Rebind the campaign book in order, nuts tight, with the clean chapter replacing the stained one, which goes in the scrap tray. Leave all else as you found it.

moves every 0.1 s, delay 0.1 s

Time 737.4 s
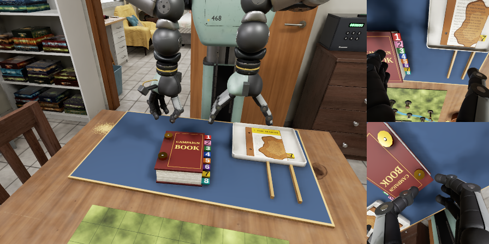C533 R489590406494600506426492567046t500471644i523524646m500534647r477525646e436486435 L546586390499600499598500480126t500584639i523419642m500418642r477418642e614485390

R489480527t500488500i500513500m500509499r500513500e484490522 L507490508
R494487518t500493500m500505500r500508500e490494514
R497493510m500502500 L501499500
Rm500499500
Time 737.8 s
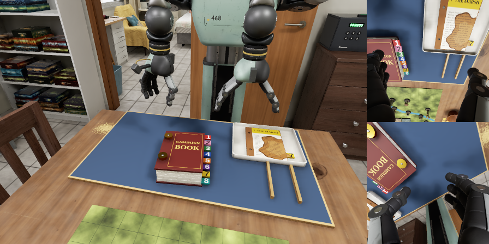C533 R484581418494600505426492567070t500457645i523541647m500545646r477541646e429480445 L550581394500600499598500480126t500585639i523417642m500417641r477417641e618482392

Rm500498500r500501500
hold
hold
hold
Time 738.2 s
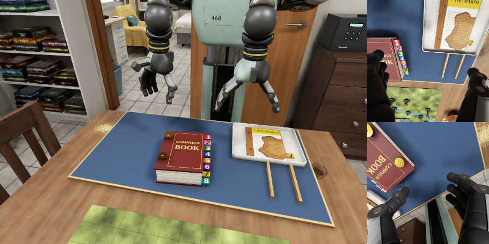C533 R484581419493600506426491567070t500456645i523543646m500544647r477542646e429480445 L550580394500600500598500480126t500585639i523417642m500417641r477417641e618482392

L500500501
R502499502
L500500501
hold
hold
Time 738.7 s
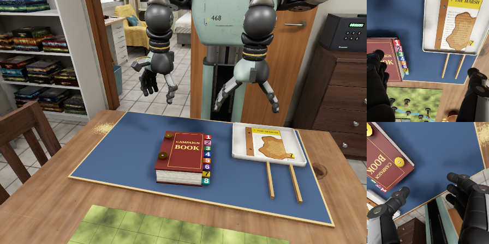C533 R484581419493600506426491567070t500456645i523543646m500544647r477542646e429480445 L549581394500600500598500480126t500585639i523417642m500417641r477417641e618482392

hold
hold
hold
hold
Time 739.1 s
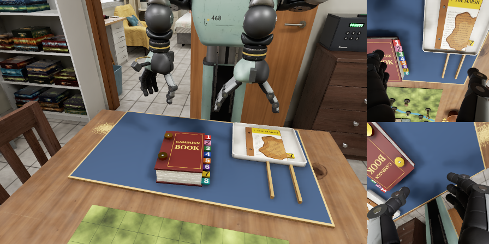C533 R484581419493600506426491567070t500456645i523543646m500544647r477542646e429480445 L549581394500600500598500480126t500585639i523417642m500417641r477417641e618482392

hold
hold
hold
hold
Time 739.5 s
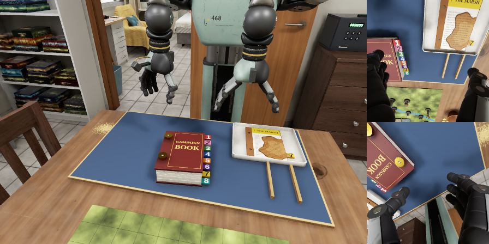C533 R484581419493600506426491567070t500456645i523543646m500544647r477542646e429480445 L549581394500600500598500480126t500585639i523417642m500417641r477417641e618482392

done
